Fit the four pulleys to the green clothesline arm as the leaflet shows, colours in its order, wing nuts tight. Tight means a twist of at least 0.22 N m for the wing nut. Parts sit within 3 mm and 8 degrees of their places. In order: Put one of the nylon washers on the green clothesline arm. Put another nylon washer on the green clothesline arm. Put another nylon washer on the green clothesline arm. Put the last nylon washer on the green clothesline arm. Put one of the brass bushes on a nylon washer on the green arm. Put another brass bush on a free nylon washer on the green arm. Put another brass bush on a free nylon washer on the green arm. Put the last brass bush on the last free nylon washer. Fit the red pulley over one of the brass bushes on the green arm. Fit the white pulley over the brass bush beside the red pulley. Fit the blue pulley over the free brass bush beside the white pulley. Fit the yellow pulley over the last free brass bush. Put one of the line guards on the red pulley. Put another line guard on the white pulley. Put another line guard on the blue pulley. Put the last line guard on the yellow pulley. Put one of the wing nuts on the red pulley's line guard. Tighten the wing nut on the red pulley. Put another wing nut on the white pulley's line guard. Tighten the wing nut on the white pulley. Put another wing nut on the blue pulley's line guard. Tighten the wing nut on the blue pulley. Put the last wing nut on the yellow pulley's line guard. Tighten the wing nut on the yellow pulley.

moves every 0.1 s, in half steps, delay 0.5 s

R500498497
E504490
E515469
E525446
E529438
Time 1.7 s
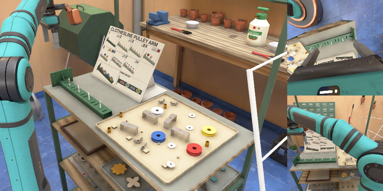C529 R403603535500600500439500580110

E522452
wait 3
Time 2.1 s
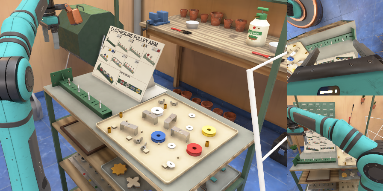C529 R403603535500600500439500580110

hold
hold
hold
hold
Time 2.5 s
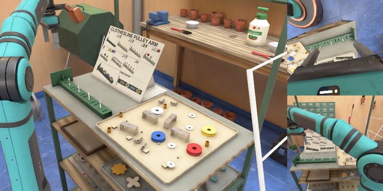C529 R403603535500600500439500580110

E503513
E508539
E515574
E521605
E525625
E526630
E524619
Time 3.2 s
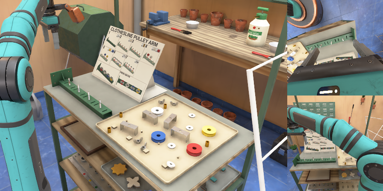C529 R403603535500600500439500580110

E519593
E511557
hold
hold
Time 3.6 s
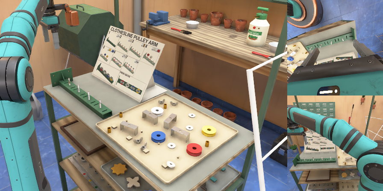C529 R403603535500600500439500580110

hold
hold
hold
hold
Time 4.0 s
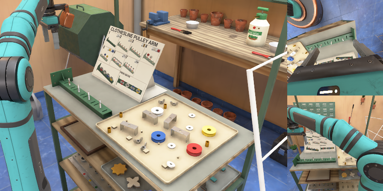C529 R403603535500600500439500580110

R514504485
R533510473
R561522453
R580530438500498500500
R593536430
R596538427
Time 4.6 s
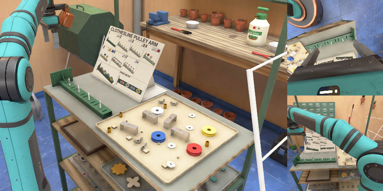C529 R404603535500600500439500580110

R596538428501498498500
R596538428501498498460
R598538427501498498460
R598540427500498497460
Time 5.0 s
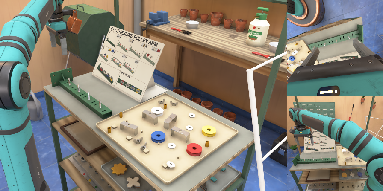C529 R417608525499600500439500579110

R598538427500498497460
R597538429498498499473
R598538430
R598540430
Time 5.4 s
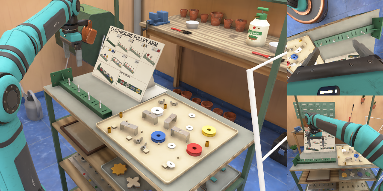C529 R435616512499600500438499578085

R598540427
R598538427500498497500
R598538427
R598538428500498497500
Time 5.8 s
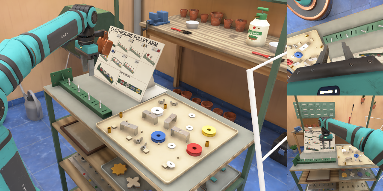C529 R453624500499600500437499578043

R598538428
R597540430
R597540430500498497500
R598540428
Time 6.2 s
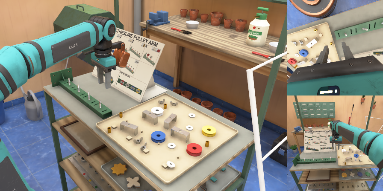C529 R469630488499600500437499577043

R599538429
R599540429498498499500
R599540429
R599540429
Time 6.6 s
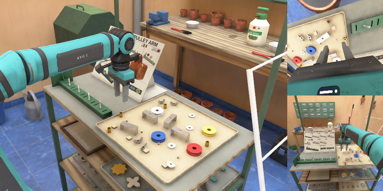C529 R489639474499600501436499577043

R598538429
R597538430498498496500
R593536435
R583532440498498499500
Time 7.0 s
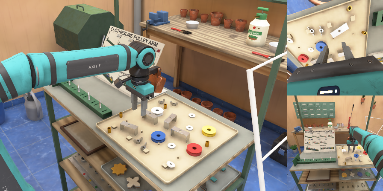C529 R505646463499600501435499576043

R563524454
R542516470
R520506486
R508500494
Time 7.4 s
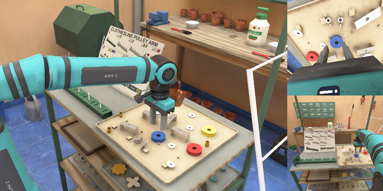C529 R524654449500600501434499576043

hold
hold
hold
hold
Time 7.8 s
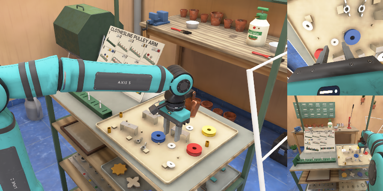C529 R533658442499600500434499575043

hold
R497496500
R496496499
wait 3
R499510502500500500495
R497524503
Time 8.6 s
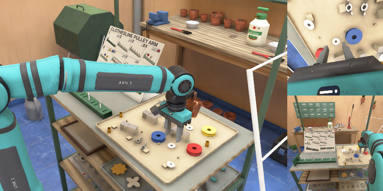C529 R534658442500600500434500575043

R498542506
R497550503
R499544502
R497530500
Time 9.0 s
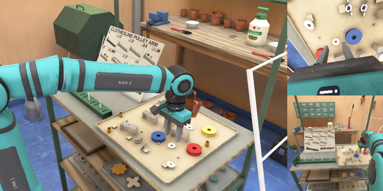C529 R534658442500600500434500575041

R497514500
hold
hold
R498498499501498498480
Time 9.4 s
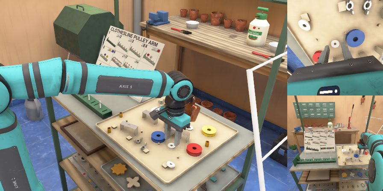C529 R534664443499600500434500575038

hold
R498498499500500500500
hold
hold
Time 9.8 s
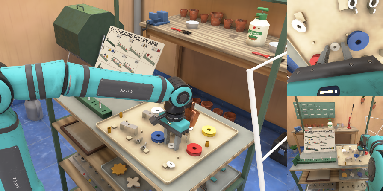C529 R534668443500600500434500575038

hold
R492478503
R485460511
R460446534
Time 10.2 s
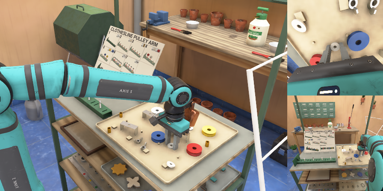C529 R534668443500600500434500575028

R436446558
R415448575
R407454581
R403464585
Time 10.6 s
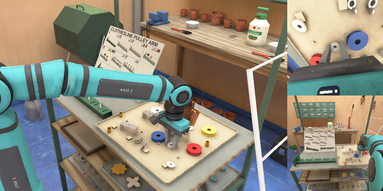C529 R533665443500600500434500575028

R402474587
R403482588
R402488590
R401490588
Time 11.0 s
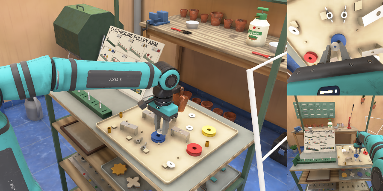C529 R522657454500600499434501575028

R401492588
R401492588
R401494588
R399494590
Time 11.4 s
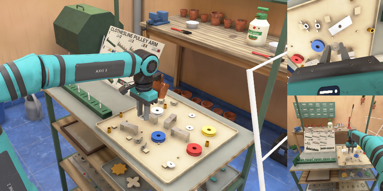C529 R502653472500600499434501575028

R399494590
R401494588
R401492588
R401492588
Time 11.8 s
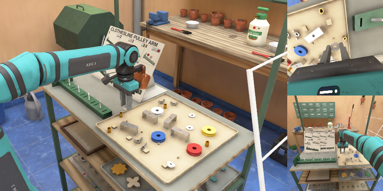C529 R484651488501600499434501575028

R401494588
R401494588
R401494588
R401492588
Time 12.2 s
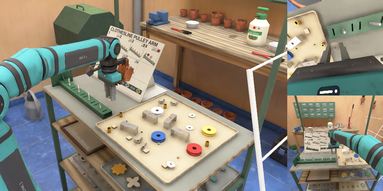C529 R469651502500600500434501575028

R401492588
R402492590
R402494590
R401494588
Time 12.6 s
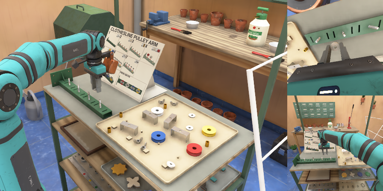C529 R448649521500600500434501575028

R402494587
R411500579
R425508567
R450518544
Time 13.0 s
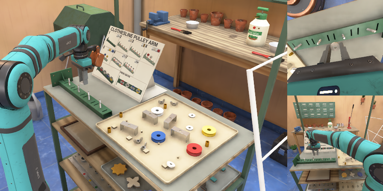C529 R431648537500600500434501575028

R473524522
R490518505
R499508499
hold
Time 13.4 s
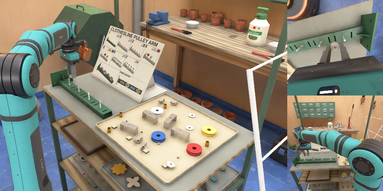C529 R416648551500600500434500575028

hold
hold
hold
hold
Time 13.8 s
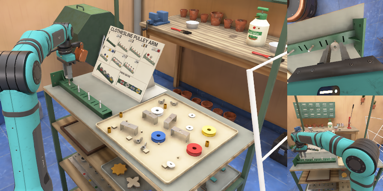C529 R411652555500600500434500575028

R501496496
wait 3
R500498497
R500502497
R500506497
R500508497
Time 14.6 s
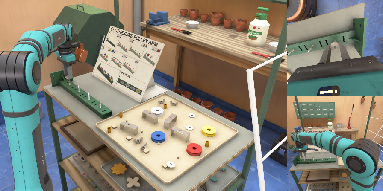C529 R411652555500600500434500575028

R500510497
R500510497
R500512497
R500510497
R500510497
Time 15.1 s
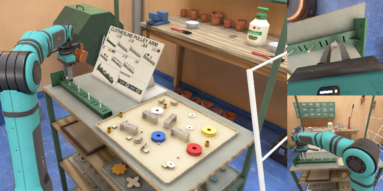C529 R411653555500600500434500575028

R500510497
R500512497
R500512497
R500512497
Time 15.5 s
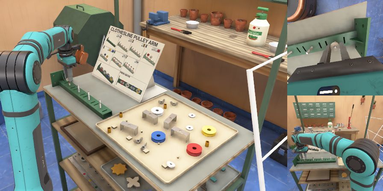C529 R411656555500600500434500575028

R500510497
R500510497
R500510497
R500512497
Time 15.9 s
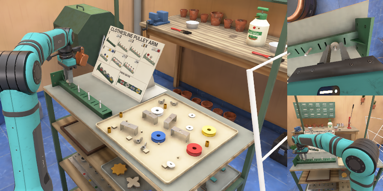C529 R411658555500600500434500575028

R500510497
R500510497
hold
R500502497
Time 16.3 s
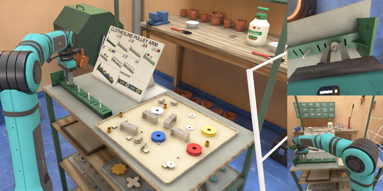C529 R411661555500600500434500575028

hold
hold
R500498497500500500514
R500498497500500500510
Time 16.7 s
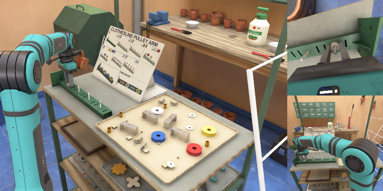C529 R411663555500600500434500575028

hold
hold
R500486497
R500466497
R501440496
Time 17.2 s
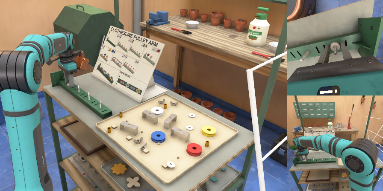C529 R411663555500600500434500575040

R507416492
R526416480500500500505
R554440463
R583470445
R599488436
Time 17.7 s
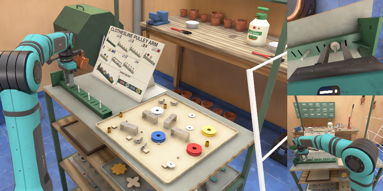C529 R411661555500600500434500575038

R606494431
R607496429
R609498428
R609498428
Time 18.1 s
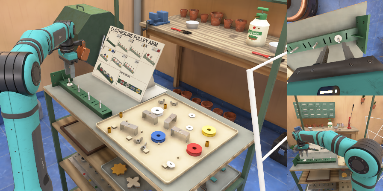C529 R418648551499600500434500575043

R609498428500500497500
R610498429
R610496429
R610496429
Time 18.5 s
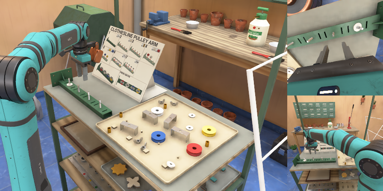C529 R435647540499600500434499575043

R609498428
R609498428
R610498429
R612498433
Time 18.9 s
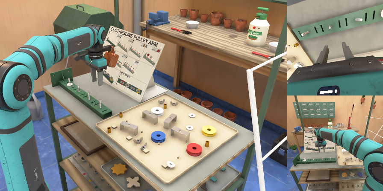C529 R455647528499600500434499575043

R614500437
R615502442
R618506447
R622508455
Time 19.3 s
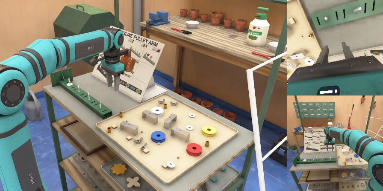C529 R477647513499600500434499575043

R624512462
R626514469
R626516475
R628518482
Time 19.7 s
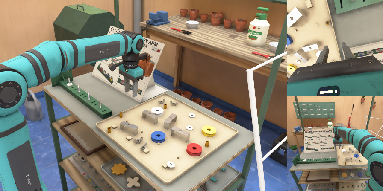C529 R495647503499600500434499575043

R627520489
R627524495
R622524498
R615522500
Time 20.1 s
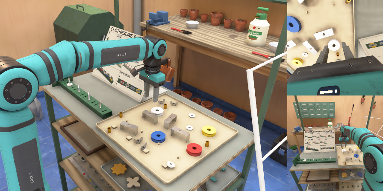C529 R521649496499600500434499575043

R595516501
R568512501
R537506500
R517502499
